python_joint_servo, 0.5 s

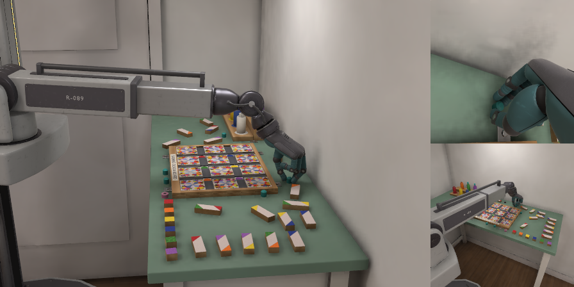R joints -8 87 174 -13 -52 22, 808 90 16, 0 -1 -100, 99 -15 0, 12, tips 15 34 122, 24 61 123, 6 61 123, -9 32 78, -19 32 71. Torso joints 550. Base. Camera 814 -1173 557, -16 93 -34, 99 17 0
arm.servo_j([-0.142, 1.520, 0.174, -0.228, -0.911, 0.378])
arm.gripper.move(0.012)
arm.move_thumb(0.015, 0.034, 0.122)
arm.move_index(0.024, 0.061, 0.123)
arm.move_middle(0.006, 0.061, 0.123)
arm.move_ring(-0.009, 0.032, 0.078)
arm.move_little(-0.019, 0.032, 0.071)
torso.move(0.550)
base.move(0.000, 0.000, 0.000)

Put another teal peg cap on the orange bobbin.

arm.gripper.move(0.000)
arm.move_thumb(0.016, 0.040, 0.120)
arm.move_index(0.024, 0.061, 0.122)
arm.move_middle(0.006, 0.056, 0.122)
arm.move_ring(-0.009, 0.030, 0.074)
arm.move_little(-0.017, 0.031, 0.067)
